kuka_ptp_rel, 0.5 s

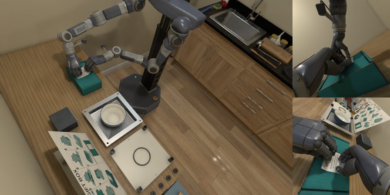R joints 10 72 -58 29 87 -76 -64, 638 -75 870, -9 -1 -100, 26 97 -3, 19, tips 15 30 124, 21 65 125, 4 62 124, -13 65 122, -27 67 109. L joints -38 20 -8 78 -69 -47 72, 581 -68 878, 71 -1 -71, -71 1 -71, 0, tips 16 -43 123, 21 -54 124, 4 -55 125, -12 -52 121, -27 -53 109. Torso joints 555. Base. Camera 942 696 1814, -49 -30 -82, -74 64 21

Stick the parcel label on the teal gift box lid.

R: PTP_REL {A1 0.00, A2 -0.02, A3 -0.04, A4 0.09, A5 -0.04, A6 -0.09, A7 -0.10}
R: GRIP(24.2)
R: SET_middle({middle_x -0.3, middle_y 3.1, middle_z 0.4})
L: GRIP(14.6)
L: SET_thumb({thumb_x -1.7, thumb_y 16.0, thumb_z 1.2})
L: SET_index({index_x 0.1, index_y -12.8, index_z 1.1})
L: SET_middle({middle_x -0.1, middle_y -11.7, middle_z 1.0})
L: SET_ring({ring_x 0.0, ring_y -10.6, ring_z 0.0})
L: SET_little({little_x 0.2, little_y -9.1, little_z 0.0})
